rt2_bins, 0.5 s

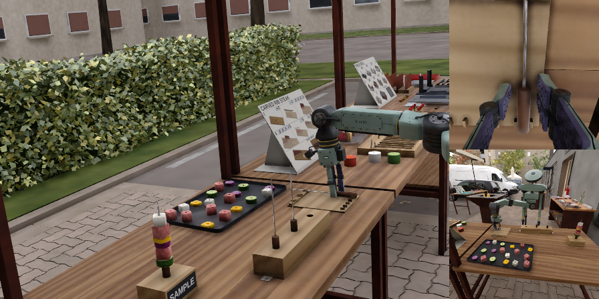R 808 -272 848, -10 -1 -99, 11 -99 0, 34. Base. Camera 71 1264 1437, 59 -77 -24, -80 -59 -9

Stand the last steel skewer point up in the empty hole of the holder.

0 128 128 127 128 128 128 255 128 128 128
